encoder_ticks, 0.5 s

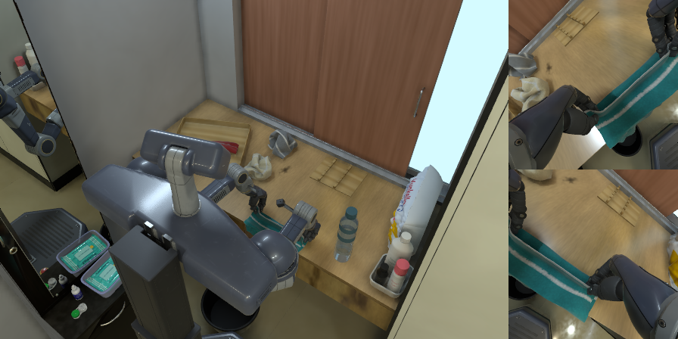R joints -53 26 51 81 -14 -75 0, 491 -56 826, -26 9 -96, 96 8 -26, 0, tips 12 42 126, 22 50 126, 2 52 128, -13 46 122, -28 49 109. L joints 21 19 -30 84 15 -78 1, 489 148 828, -27 -5 -96, -95 19 26, 0, tips 15 -47 122, 22 -57 126, 4 -55 124, -13 -50 122, -27 -52 109. Torso joints 652. Base. Camera -410 -548 2235, 55 43 -72, 60 -80 -1
1444,2342,2628,2966,1891,1193,2052,0,12,42,126,22,50,126,2,52,128,-13,46,122,-28,49,109,2284,2263,1704,3002,2220,1159,2059,0,15,-47,122,22,-57,126,4,-55,124,-13,-50,122,-27,-52,109,652,0,0,2048

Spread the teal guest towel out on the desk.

1444,2324,2628,2962,1908,1260,2048,3,16,34,125,21,60,126,4,61,126,-12,57,122,-29,61,109,2280,2259,1705,2985,2217,1224,2052,13,15,-30,124,21,-63,125,4,-64,125,-13,-60,121,-27,-62,109,652,0,0,2048
